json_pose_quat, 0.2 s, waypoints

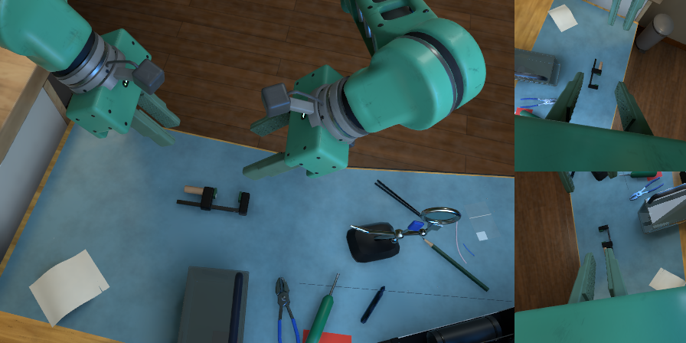R 468 74 948, -4 51 -86, 100 8 0, 18. L 470 184 955, 5 -62 -78, -100 -9 0, 54. Camera 747 236 1475, -43 -7 -90, -23 97 3
{"right": {"position": [0.468, 0.074, 0.948], "rotation": [0.196, -0.653, -0.709, -0.180], "gripper": 0.018}, "left": {"position": [0.470, 0.184, 0.955], "rotation": [0.224, 0.695, -0.638, 0.245], "gripper": 0.054}}

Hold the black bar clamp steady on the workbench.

{"right": {"position": [0.468, 0.074, 0.929], "rotation": [0.197, -0.653, -0.709, -0.180]}, "left": {"position": [0.470, 0.184, 0.936]}}
